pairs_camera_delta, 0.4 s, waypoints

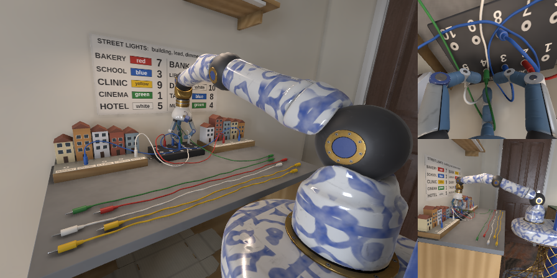R -128 -5 880, -10 93 35, -98 -15 13, 25, tips 0 -21 133, 17 10 133, -17 10 133. Base. Camera 279, 4 -97 -25

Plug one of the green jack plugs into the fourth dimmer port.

position x=+0 y=-4 z=+0 grip=+1 thumb thumb_x=+0 thumb_y=+1 thumb_z=+0 index index_x=+1 index_y=+0 index_z=+0 middle middle_x=-1 middle_y=+1 middle_z=+0 | base forward=+0 left=+0 turn_left=+0.0
